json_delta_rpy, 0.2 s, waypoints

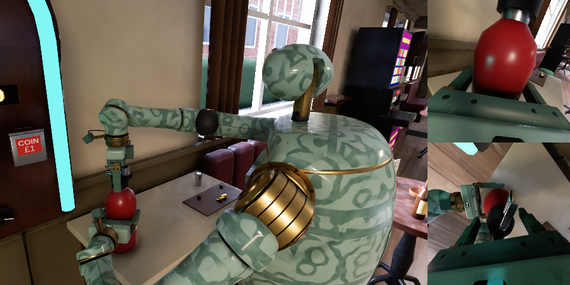R 547 35 242, 1 -1 -100, 56 -83 1, 84. L 550 28 123, 37 -93 0, -93 -37 0, 93. Base. Camera 3 649 647, 35 -88 -32, -92 -38 6

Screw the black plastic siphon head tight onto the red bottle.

{"right": {"position": {"x": -0.4, "y": 0.4, "z": 7.4}, "rotation": {"roll": -0.2, "pitch": -0.1, "yaw": 0.1}}, "left": {"position": {"x": -0.1, "y": 0.1, "z": -0.6}, "rotation": {"roll": -0.1, "pitch": -0.1, "yaw": 0.0}, "grip": 0.75}, "base": {"forward": -0.1, "left": -0.1, "turn_left": 0.0}}
